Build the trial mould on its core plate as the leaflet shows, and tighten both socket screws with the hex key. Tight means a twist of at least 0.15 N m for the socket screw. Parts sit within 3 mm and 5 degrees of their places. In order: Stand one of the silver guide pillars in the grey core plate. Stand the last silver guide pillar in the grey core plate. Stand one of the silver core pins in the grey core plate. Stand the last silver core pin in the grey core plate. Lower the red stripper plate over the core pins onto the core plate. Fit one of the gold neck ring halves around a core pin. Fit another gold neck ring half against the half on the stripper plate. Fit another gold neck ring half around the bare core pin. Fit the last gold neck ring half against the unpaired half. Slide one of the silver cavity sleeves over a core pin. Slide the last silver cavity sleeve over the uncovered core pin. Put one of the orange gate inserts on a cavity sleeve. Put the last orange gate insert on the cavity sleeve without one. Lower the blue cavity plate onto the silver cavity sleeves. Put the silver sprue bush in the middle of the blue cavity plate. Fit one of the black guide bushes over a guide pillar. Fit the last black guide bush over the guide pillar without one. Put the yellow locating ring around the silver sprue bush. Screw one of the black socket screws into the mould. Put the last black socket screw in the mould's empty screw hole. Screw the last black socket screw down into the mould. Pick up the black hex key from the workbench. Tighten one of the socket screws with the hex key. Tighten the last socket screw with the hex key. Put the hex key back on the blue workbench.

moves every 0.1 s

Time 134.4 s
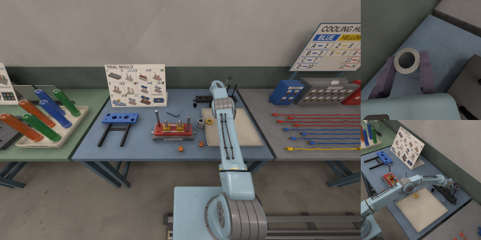C547 R595638469563544564571500430039e549595358 E500547

hold
hold
hold
hold
R500494500
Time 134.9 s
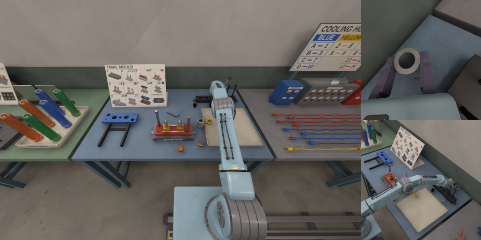C547 R595638469563543565572500430038e549594358 E500547

R501488500
R501485500
R500487500
hold
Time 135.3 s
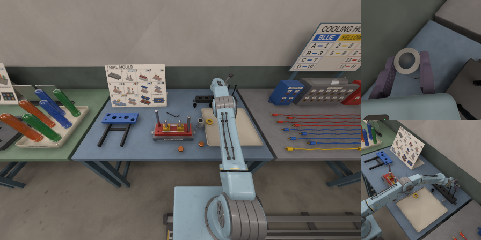C547 R595633469563543565572501430038e549592357 E500547

R500497500
hold
hold
R498486499501500501500
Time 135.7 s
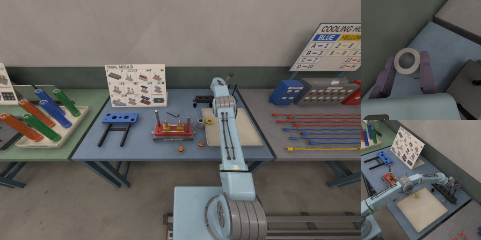C547 R595632469563543565571501430038e550591357 E500547

R495471496501502504500
R485462486500506512500
R476466478499509519500
R469470473500512523500
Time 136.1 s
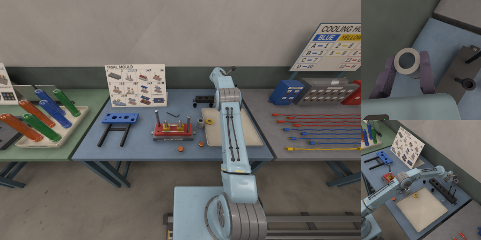C547 R588617462559556559562515423038e549578353 E500547

R466477471499515525500
R465484470498517524500
R464487470497518523500
R464488469497520523500
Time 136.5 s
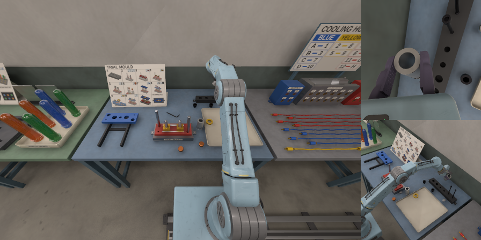C547 R572609449549576543532530410038e545564346 E500547

R463491469496521523500
R464492468495522521500
R464493468494523519500
R464494468493524518500
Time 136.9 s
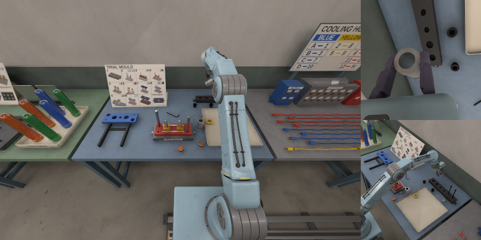C547 R556606436534591524492528404038e541558342 E500547

R463495468492524517500
R463495468491525515500
R463495468490526514500
R464496469489526512500
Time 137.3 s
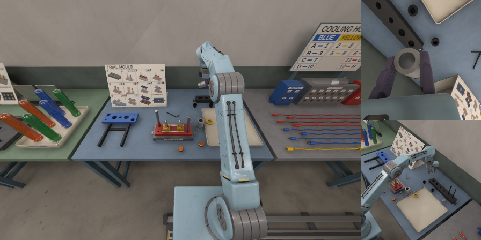C547 R540604422518598501452510413038e537555339 E500547

R463497468487527511500
R462497468486527510500
R463497468486526508500
R463497467485526506500
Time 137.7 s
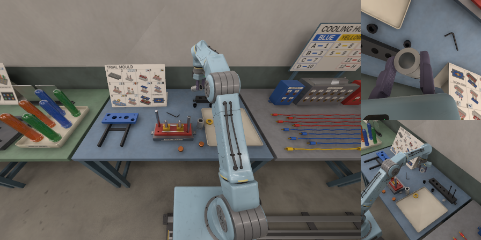C547 R524602408500598478422486438038e533553338 E500547

R463498468483525505500
R463498468482525504500
R463498468481524502500
R464498469480523501500
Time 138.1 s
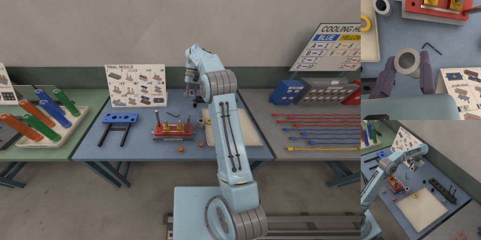C547 R508601394483588456407471476038e528552336 E500547

R463499469479523500500
R464500469478522498500
R463500468477521496500
R463501469476520495500
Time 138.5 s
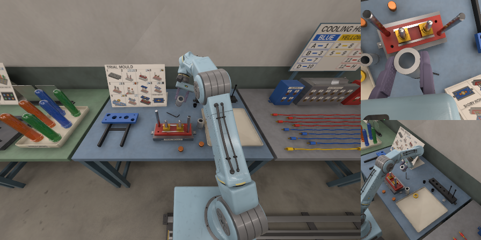C547 R492601380468571438405473517038e523550333 E500547

R464502469476518495500
R465504470476516494500
R466505471475515494500
R472508477479512494500e487504498
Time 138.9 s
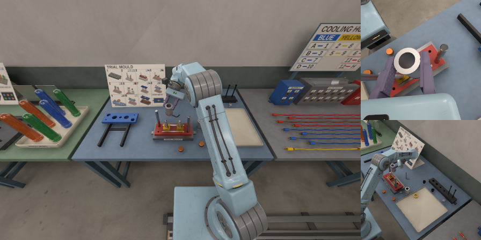C547 R477602368457550425411492545038e515550330 E500547

R481510484485508495500e491504500
R490508492491504497500
R496503497
hold
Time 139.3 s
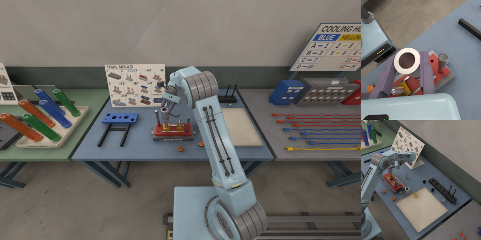C547 R473605365455543422414500550038e513551330 E500547

hold
R500506501500501500500
R499513501
R499518500
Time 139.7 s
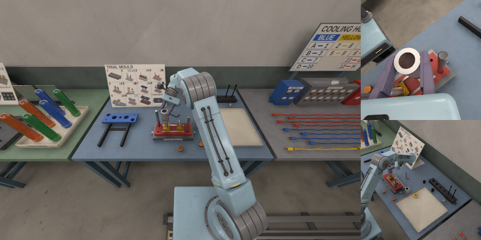C547 R472608365454543422414500551038e512552331 E500547

R500522500
R500523500
R500522500
R500517500
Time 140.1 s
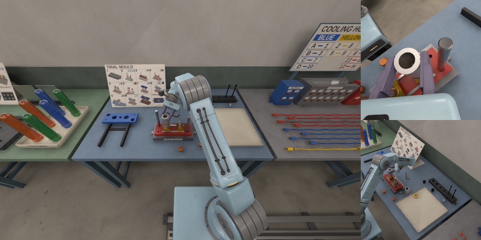C547 R473618365454543422414500551038e509556333 E500547

R500511500
R500507500
R501505500
R500505500
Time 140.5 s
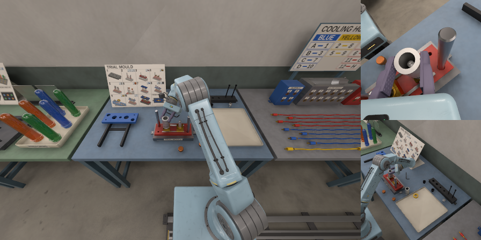C547 R473621365454543423414500551038e508558334 E500547

R500504500
hold
hold
R500500500500500500500
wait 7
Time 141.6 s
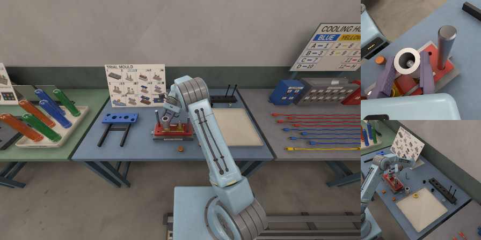C547 R473622365454543422414500551038e508558334 E500547

R500500500500500500514
R500500500500500500510
hold
hold
hold
